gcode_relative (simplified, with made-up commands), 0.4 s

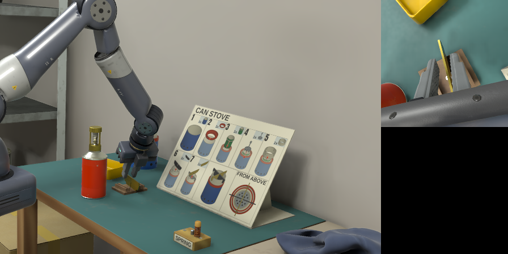R 524 -110 47, 28 46 -84, 86 -51 0, 19. Camera -856 -1119 558, 84 49 -21, 52 -85 6

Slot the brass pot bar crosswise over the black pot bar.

G91 G1 X-0.7 Y0.1 Z-5.8
